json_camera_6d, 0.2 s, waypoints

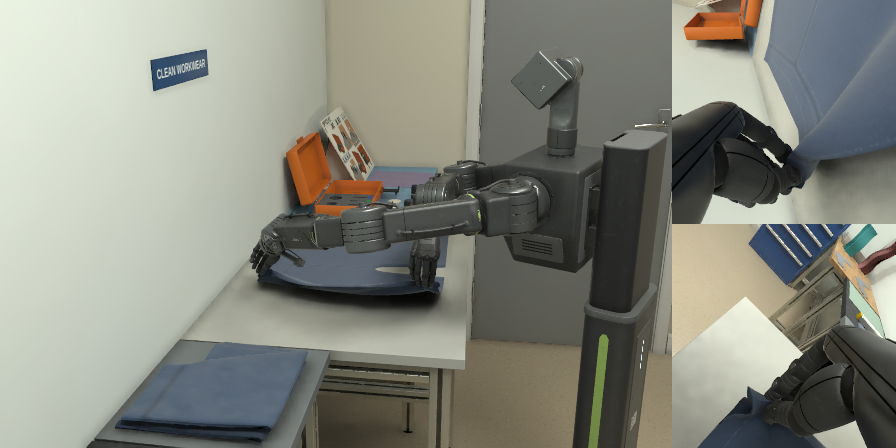R 212 134 1596, -5 97 25, -18 24 -95, 0, tips 12 31 105, 18 41 105, 4 41 105, -11 38 103, -23 40 92. L -188 120 1789, -50 75 43, -18 40 -90, 0, tips 15 -40 103, 18 -49 105, 3 -38 105, -11 -38 103, -24 -40 92. Base. Camera 706, -2 -95 -31
{"right": {"position": [0.212, 0.134, 1.596], "rotation": [0.982, 0.094, -0.166, -0.185, 0.240, -0.953], "gripper": 0.000, "thumb": [0.012, 0.031, 0.105], "index": [0.018, 0.041, 0.105], "middle": [0.004, 0.041, 0.105], "ring": [-0.011, 0.038, 0.103], "little": [-0.023, 0.040, 0.092]}, "left": {"position": [-0.188, 0.120, 1.789], "rotation": [0.847, 0.528, 0.063, -0.181, 0.396, -0.900], "gripper": 0.000, "thumb": [0.015, -0.040, 0.103], "index": [0.018, -0.049, 0.105], "middle": [0.003, -0.038, 0.105], "ring": [-0.011, -0.038, 0.103], "little": [-0.024, -0.040, 0.092]}, "base": [0.000, 0.000, 0.000]}

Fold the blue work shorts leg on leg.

{"right": {"position": [0.211, 0.118, 1.596], "rotation": [0.982, 0.094, -0.167, -0.185, 0.240, -0.953], "gripper": 0.000, "thumb": [0.018, 0.070, 0.082], "index": [0.015, 0.020, 0.093], "middle": [0.004, 0.031, 0.099], "ring": [-0.010, 0.038, 0.103], "little": [-0.023, 0.040, 0.092]}, "left": {"position": [-0.187, 0.113, 1.789], "rotation": [0.847, 0.529, 0.062, -0.181, 0.397, -0.900], "gripper": 0.000, "thumb": [0.018, -0.070, 0.083], "index": [0.016, -0.028, 0.095], "middle": [0.005, -0.028, 0.099], "ring": [-0.010, -0.038, 0.103], "little": [-0.023, -0.041, 0.092]}, "base": [0.000, 0.000, -0.001]}
